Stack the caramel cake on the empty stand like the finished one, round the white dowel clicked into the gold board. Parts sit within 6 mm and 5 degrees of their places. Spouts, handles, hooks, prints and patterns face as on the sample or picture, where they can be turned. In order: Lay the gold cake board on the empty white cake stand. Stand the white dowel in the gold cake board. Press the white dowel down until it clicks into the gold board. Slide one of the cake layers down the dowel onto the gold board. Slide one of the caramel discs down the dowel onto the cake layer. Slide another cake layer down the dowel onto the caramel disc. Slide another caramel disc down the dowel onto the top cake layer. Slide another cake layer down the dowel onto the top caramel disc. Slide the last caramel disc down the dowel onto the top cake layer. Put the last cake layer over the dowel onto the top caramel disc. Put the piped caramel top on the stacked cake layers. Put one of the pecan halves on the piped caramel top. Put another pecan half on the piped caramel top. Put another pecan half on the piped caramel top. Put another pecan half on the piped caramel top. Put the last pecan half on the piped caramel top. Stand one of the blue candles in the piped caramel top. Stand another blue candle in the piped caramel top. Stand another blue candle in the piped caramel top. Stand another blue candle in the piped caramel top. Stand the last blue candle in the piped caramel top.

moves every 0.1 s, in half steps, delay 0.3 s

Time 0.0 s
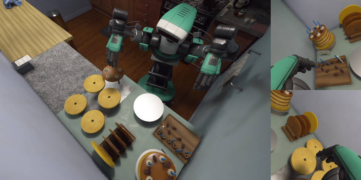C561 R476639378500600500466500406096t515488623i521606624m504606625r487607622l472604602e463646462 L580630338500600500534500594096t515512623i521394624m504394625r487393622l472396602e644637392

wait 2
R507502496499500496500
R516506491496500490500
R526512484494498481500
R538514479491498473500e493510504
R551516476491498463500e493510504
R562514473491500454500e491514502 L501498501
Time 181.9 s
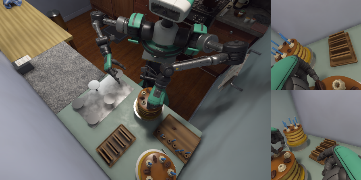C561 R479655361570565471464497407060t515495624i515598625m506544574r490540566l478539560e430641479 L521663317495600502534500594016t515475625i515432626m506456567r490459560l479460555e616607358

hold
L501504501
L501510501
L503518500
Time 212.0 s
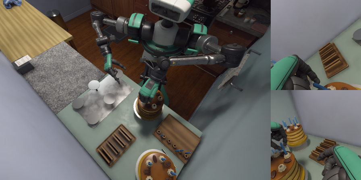C561 R479655361570565471464497407060t515495624i515598625m506544574r490540566l478539560e430641479 L514656322501599490562507578000t515465624i516443626m506457574r490460566l479461559e615609357

Lt502480492i503521491m500500497r500500497l501500498
Lt504469486i505528485l501500497
Li503526485m500500497r500500497
Li502528485m501500497r500500497l501500497
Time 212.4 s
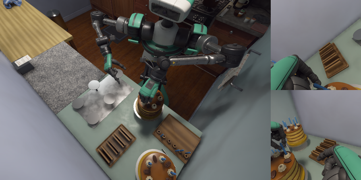C561 R479655361570565471464497407060t515495624i515598625m506544574r490540566l478539560e430641479 L514656322501599490562507578000t515464624i518447626m506457573r490460565l479461559e615609357

Lm501500497
Lt507471487m500500497r500500497l500499498
Lm500500497l500500498
L500502500m500500497r500499497l500500498
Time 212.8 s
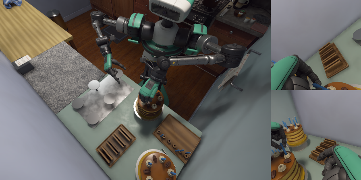C561 R479655361570565471464497407060t515495624i515598625m506544574r490540566l478539560e430641479 L514656322501599490562507578000t513463624i517447625m507457569r490460561l479461555e615609357

L500506500
L501510501i505527485m500499497l500499499e499496501
L501514501r499499498l500499499
L500516500
L500518500
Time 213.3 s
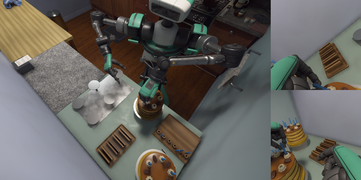C561 R479655362570565471464497407060t515495624i515598625m506544574r490540566l478539560e430641479 L514657322501599489562508578000t513463624i517447625m507457565r490459558l479461553e615609357

L501518499t508471487m500499499r500498499l500499499
hold
hold
hold
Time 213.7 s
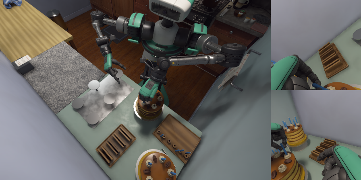C561 R479655362570565471464497407060t515495624i515598625m506544574r490540566l478539560e430641479 L514658322501599489562508578000t513463624i517447625m507455563r490458556l478460552e615609357

L501508499
L501504499t509471486i505527486l500499500
L500500497
L501498499
L500498500
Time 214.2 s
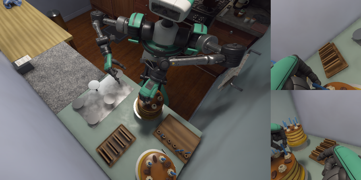C561 R479655362570565471464497407060t515495624i515598625m506544574r490540566l478539560e430641479 L514658322501599489562508578000t513463624i517447625m507455562r490457556l478459551e615609357

hold
hold
hold
L500506500
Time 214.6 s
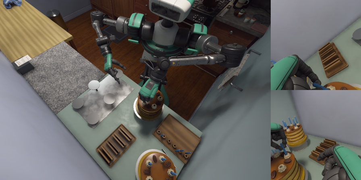C561 R479655361570565471464497407060t515495624i515598625m506544574r490540566l478539560e430641479 L514657322501599490562507578000t514462624i517446626m507455562r490457556l478458551e615609357

L501510499
L501514499
L500516497t509472487
L500518497
L500520497
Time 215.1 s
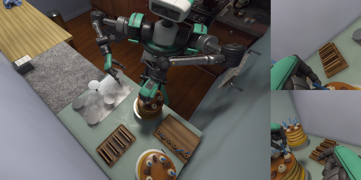C561 R479655362570565471464497407060t515495624i515598625m506544574r490540566l478539560e430641479 L514658322501599489562508578000t514462624i517446626m507455562r490457556l478458551e615609357

hold
L501516499
hold
hold
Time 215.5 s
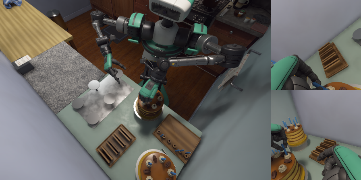C561 R479655362570565471464497407060t515495624i515598625m506544574r490540566l478539560e430641479 L514659322501599489562508578000t515462624i517446626m507455562r490457556l478458551e615610356

L501508499
L500500500t507478491i504522490
L500496500t502492498i501508498
L500494500t500501500i501500500
Lt500501500i501499500
Lt500501499i500498499
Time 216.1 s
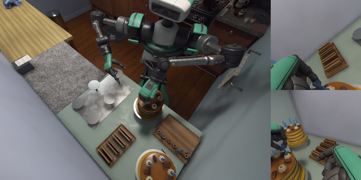C561 R479655362570565471464497407060t515495624i515598625m506544574r490540566l478539560e430641479 L514658322501599490562508578000t515462624i516446626m507455562r490457556l478458551e615610356

L500498500t500501499i499498499
Lt501505500i499494500m500500502r500501501l500501501
Lt501507500i499493500m500503504r500501502
Lt500504501i499495500m500501504r500502506l500501504
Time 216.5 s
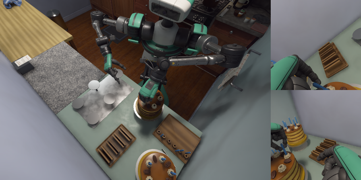C561 R479655361570565471464497407060t515495624i515598625m506544574r490540566l478539560e430641479 L514658322501599490562507578001t514465624i517443626m507455562r490457556l478458551e615609357

Lm500501507r500501504l501502506
L500494500m500499505r500501506
L500488500t500499500m500500503r500501505l501500503
L501476499m500500502r500502503l501500502
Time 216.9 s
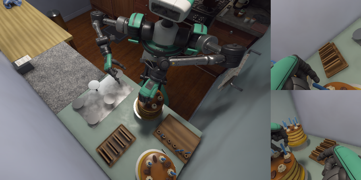C561 R479655361570565471464497407060t515495624i515598625m506544574r490540566l478539560e430641479 L514657322501599490562507578009t515471624i516437625m507456566r490459560l478459554e615609357

L501466499m499500502r500500502e501486507
L506470492501502501500r500500501l500500501e507488507
L515486484501504501500m500500502l500500501
L524508470501506501500m500500502
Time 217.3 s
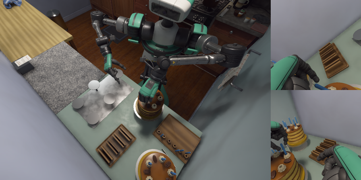C561 R479655361570565471464497407060t515495624i515598625m506544574r490540566l478539560e430641479 L514654322501599490562507578008t515470624i515436625m507456571r490460565l479460558e615608357

L533528459503508500500
L541546450503510500500
L545554443501510501500
L545558443501508501500
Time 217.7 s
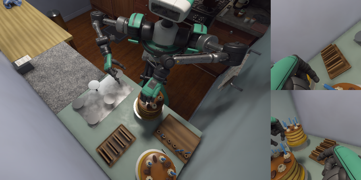C561 R479655362570565471464497407060t515495624i515598625m506544574r490540566l478539560e430641479 L518653318500600491565507576008t515470624i515436625m506456574r490460566l479461559e619610357

L544558444501508501500
L544562444501508501500e526538496
L547564441501508501500e526534498
L548570440501510501500
